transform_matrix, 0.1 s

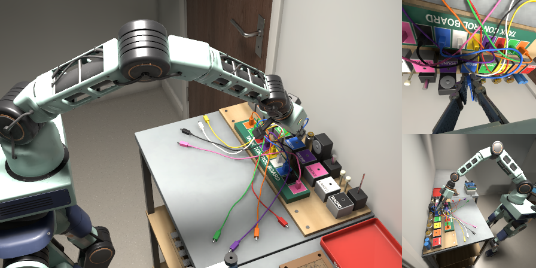R 719 -30 102, 50 29 -82, -49 87 0, 11. Base. Camera 159 -909 1009, 22 71 -67, 95 -30 0
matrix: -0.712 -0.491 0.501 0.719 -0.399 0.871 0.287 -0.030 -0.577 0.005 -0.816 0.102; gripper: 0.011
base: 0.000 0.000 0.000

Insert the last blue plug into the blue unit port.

matrix: -0.712 -0.492 0.501 0.720 -0.399 0.870 0.288 -0.026 -0.578 0.005 -0.816 0.102; gripper: 0.000
